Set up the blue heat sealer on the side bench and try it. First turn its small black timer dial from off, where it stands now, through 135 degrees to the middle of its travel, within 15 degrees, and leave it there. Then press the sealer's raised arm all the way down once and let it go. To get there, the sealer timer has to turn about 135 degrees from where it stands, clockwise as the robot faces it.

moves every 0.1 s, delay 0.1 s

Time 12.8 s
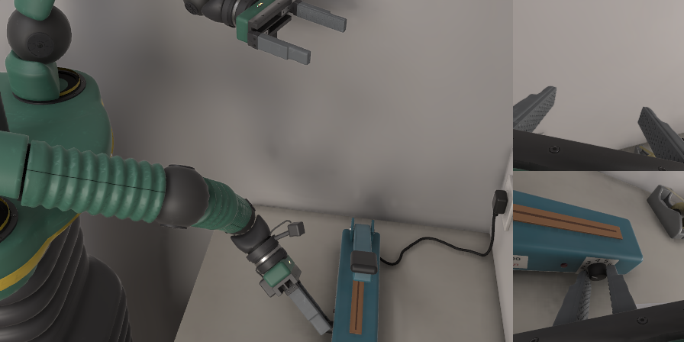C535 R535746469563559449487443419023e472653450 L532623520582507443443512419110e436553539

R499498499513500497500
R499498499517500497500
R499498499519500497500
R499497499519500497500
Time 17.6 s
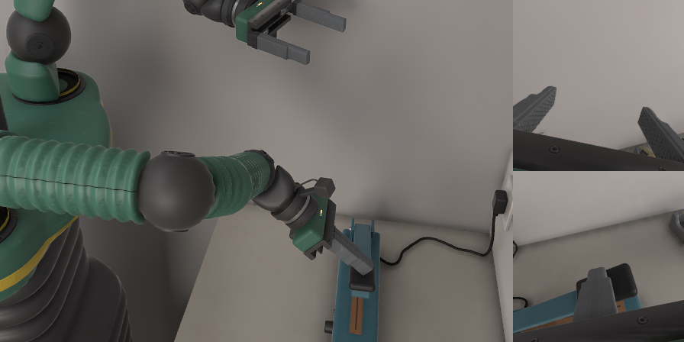C535 R550706466574567488484500401000e477620410 L532623520582507444443512419110e436553539

R497538489
R497536491
R497532493
R498524495
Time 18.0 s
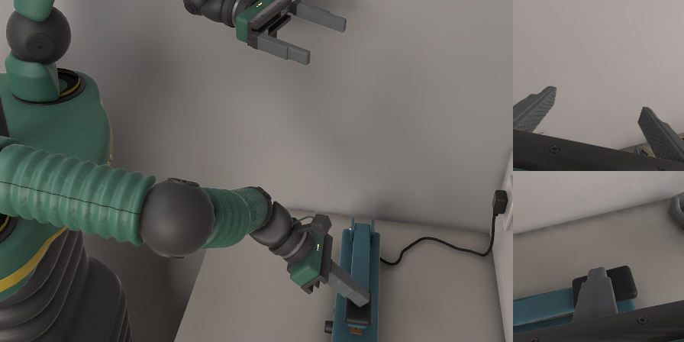C535 R550721462574567489485500401000e477629409 L532623520582507444443512419110e436553539

R498517498
R498509499
hold
hold
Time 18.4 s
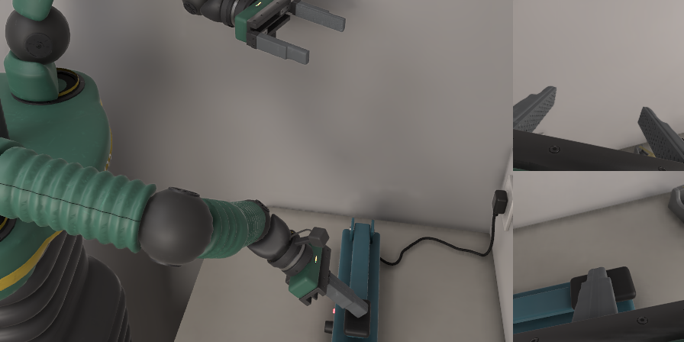C535 R549725461574566488484500401000e477634410 L531623520582507443443512419110e436553539

hold
hold
R500496500
R500482502
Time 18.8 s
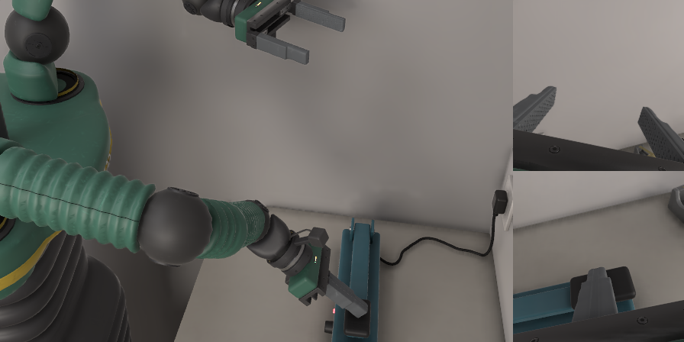C535 R550725461574566488484500401000e477634410 L531623520582507443443512419110e437553539

R502464506
R500453511
R500449515
R500449518500500501540
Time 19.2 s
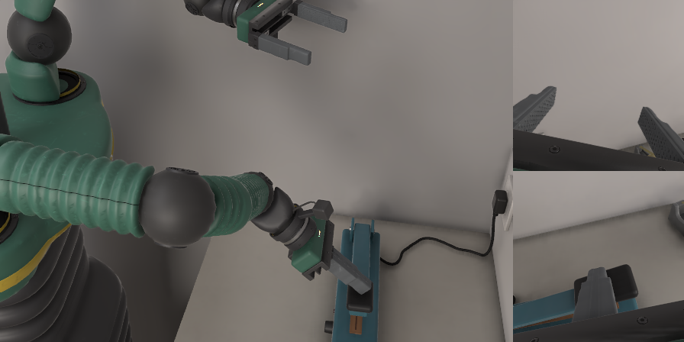C535 R550711464574567489485500401000e477625409 L532623520582507443443512419110e436553539

R493452518500500500540
R484455515500500500540
R469463509500501500540
R459470504500500500540
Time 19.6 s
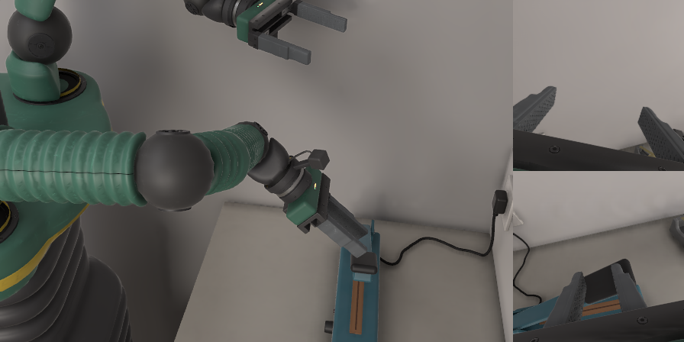C535 R548694471573567489485500401036e477613411 L532623520582507443443512419110e436553539

R462480501500500500540
R472488499500500500540
R485495499499501500531
R495497499
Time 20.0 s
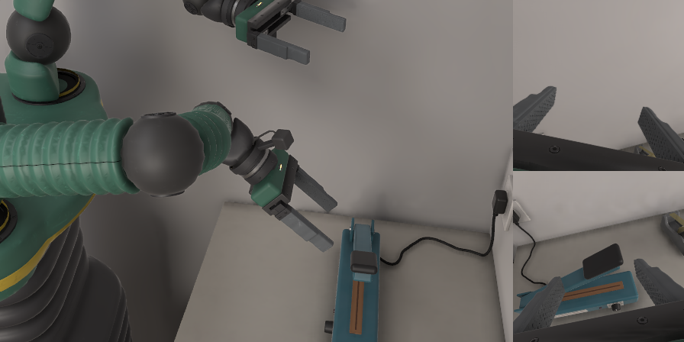C535 R533686472573567489485500401101e475606409 L532623520582507443443512419110e436553539

R499498500500500500500
hold
hold
hold
